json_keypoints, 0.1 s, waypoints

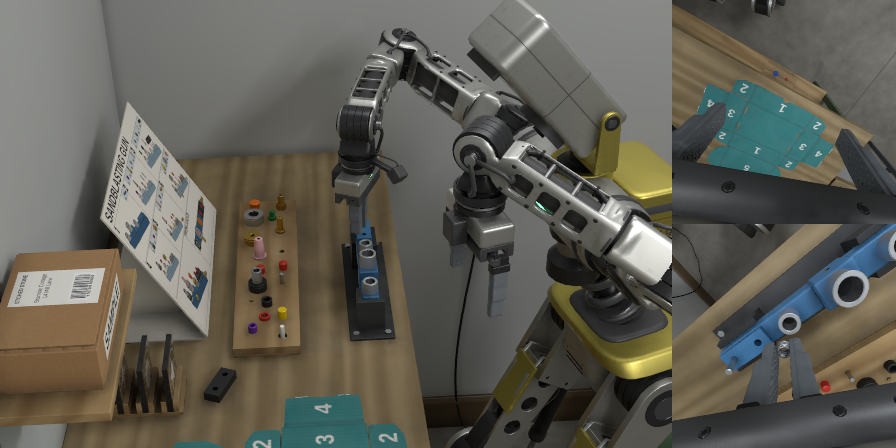R 334 -258 124, 0 -1 -100, 64 77 -1, 13. L 350 270 355, 0 0 -100, 0 100 0, 110. Camera 891 1368 1244, -25 -80 -55, -95 32 -3
{"right": {"points": [333.5, -256.7, 243.7, 323.3, -270.4, 123.8, 344.3, -245.2, 123.6]}, "left": {"points": [349.7, 269.5, 475.2, 349.7, 334.5, 355.2, 349.7, 204.5, 355.2]}}

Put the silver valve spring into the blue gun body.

{"right": {"points": [327.5, -238.5, 245.7, 318.1, -250.1, 125.7, 337.0, -227.5, 125.6]}, "left": {"points": [349.9, 269.4, 474.2, 349.8, 334.4, 354.2, 349.9, 204.4, 354.2]}}
